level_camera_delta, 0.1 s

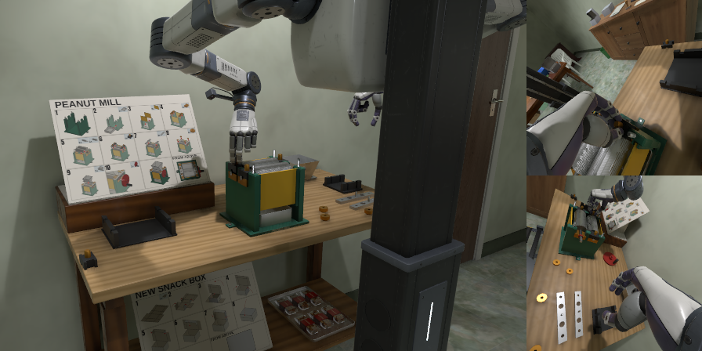R 336 214 1392, -1 100 0, -100 -1 5, 39, tips 15 20 124, 23 73 125, 6 73 125, -10 41 66, -22 39 59. L -70 291 1183, -2 100 2, 2 -2 100, 8, tips 15 -35 125, 24 -59 126, 6 -55 126, -10 -41 64, -22 -40 58. Base. Camera 1261, 0 28 96, 100 -1 0

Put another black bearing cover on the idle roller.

R500500500t500500500r500500500l500500500 L500505500500500500498t500498499i500502500m500500500r500500500l500500500
